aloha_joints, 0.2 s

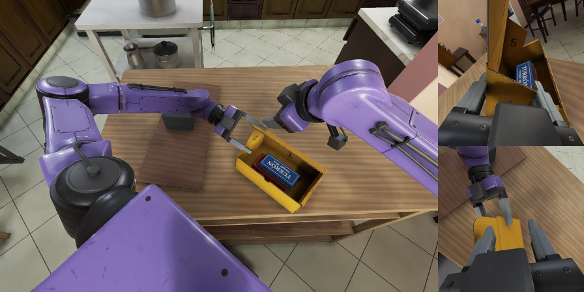R joints 90 13 104 102 -81 -83 20, 456 155 1091, 30 54 -78, 94 -4 34, 56. L joints 68 80 87 109 4 -55 -134, 453 190 953, 16 -96 -24, -76 3 -64, 72. Torso joints 749. Base. Head 40 56. Camera 105 46 1453, 43 35 -83, 64 -77 0
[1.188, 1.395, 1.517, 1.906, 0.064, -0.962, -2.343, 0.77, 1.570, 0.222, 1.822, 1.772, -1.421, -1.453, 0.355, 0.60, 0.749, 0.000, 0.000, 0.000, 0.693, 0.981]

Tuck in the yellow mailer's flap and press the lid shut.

[1.150, 1.391, 1.560, 1.902, 0.051, -0.969, -2.328, 0.72, 1.601, 0.086, 1.744, 1.737, -1.513, -1.476, 0.500, 0.60, 0.749, 0.000, 0.000, 0.000, 0.692, 0.981]
